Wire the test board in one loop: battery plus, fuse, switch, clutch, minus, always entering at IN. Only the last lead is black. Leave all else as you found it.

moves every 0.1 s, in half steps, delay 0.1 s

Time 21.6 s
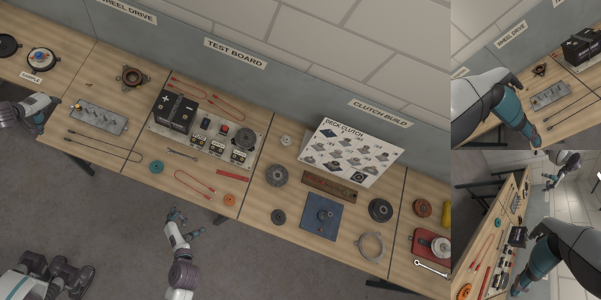C571 R508819281547560564422494563086t521486652i522629653m508555593e468790126 L367816379500600501468501405085t522514652i522371653m509446593e263825356

R490498506502492499500
R491496506504494498500
R493496505502494499500
R496498502502496499500
hold
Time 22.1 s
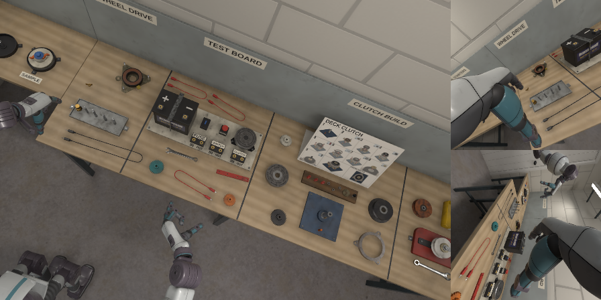C571 R506818283544559568419494558086t521486652i522629653m508555593e469793127 L367816379500600501468501405085t522514652i522371653m509446593e263825356

hold
hold
B505503498
B516508492
B530514486
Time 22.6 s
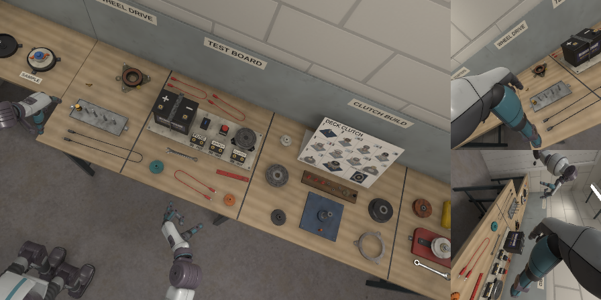C571 R506818283545558568419493559086t521486652i522629653m508555593e467793129 L368815380500600501467501406085t522514652i522371653m509446593e263825359

R499502513 B541519481
B549523478
B554525476
B554525476
B549523477
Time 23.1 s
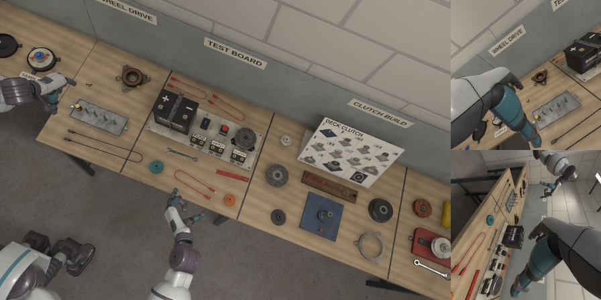C571 R510818298550559564424494565086t521486652i522629653m508555593e459793146 L380816406500600500459500409085t522514652i522371653m509446593e274825392

B541519480
B530514485
B518509492
hold
hold
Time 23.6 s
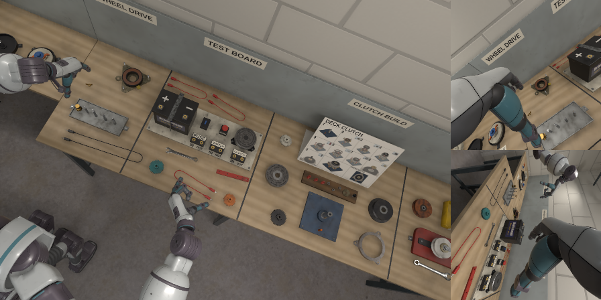C571 R512818306553559561428494569086t521486652i522629653m508555593e454793155 L388817420500600500455500411085t522514652i522371653m509446593e281825410

hold
hold
hold
hold
hold
